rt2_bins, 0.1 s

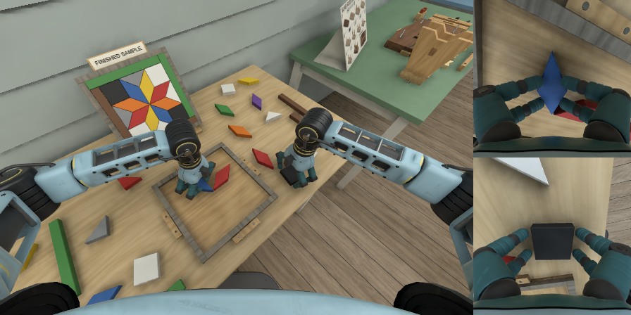R 447 -181 11, 0 0 -100, -88 -48 0, 65, tips 19 -40 125, 19 41 125, -19 40 124, -19 -41 125. L 408 119 13, 0 0 -100, 89 -46 0, 20, tips 19 18 109, 19 -18 108, -19 -19 109, -19 19 109. Base. Head 0 55. Camera 126 0 566, 57 0 -82, 0 -100 0

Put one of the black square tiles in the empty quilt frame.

0 128 128 128 128 128 128 114 128 130 125 128 126 125 128 126 125 128 130 125 128 128 128 128 128 128 244 128 128 128 128 127 128 128 128 128 128 129 129 128 128 128 128 128
